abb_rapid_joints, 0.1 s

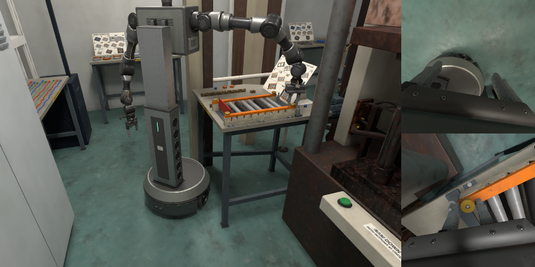R joints 3 92 -67 64 -29 25 51, 162 -807 947, 0 0 -100, -45 89 0, 35. L joints 1 29 -122 44 15 -18 -145, -22 384 562, 0 0 -100, 98 18 0, 110. Torso joints 926. Base. Camera -1402 -974 1549, 78 41 -48, 45 -89 -2
T_ROB_R: MoveAbsJ [3.0,92.0,-66.8,64.0,-29.2,25.2,51.0], vmax, fine, tool0;
T_ROB_R: g_MoveTo 35.1;
T_ROB_L: MoveAbsJ [0.9,28.8,-122.2,44.1,14.8,-17.9,-145.4], vmax, fine, tool0;
T_ROB_L: g_MoveTo 110.0;
Set_torso [925.7];
Set_base [0.0,0.0,0.0];

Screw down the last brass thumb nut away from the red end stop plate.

T_ROB_R: MoveAbsJ [1.9,91.9,-65.7,63.7,-29.3,25.4,32.1], vmax, fine, tool0;
T_ROB_R: g_MoveTo 22.1;
T_ROB_L: MoveAbsJ [0.9,28.8,-122.2,44.1,14.8,-18.0,-145.4], vmax, fine, tool0;
Set_base [0.1,0.0,0.0];
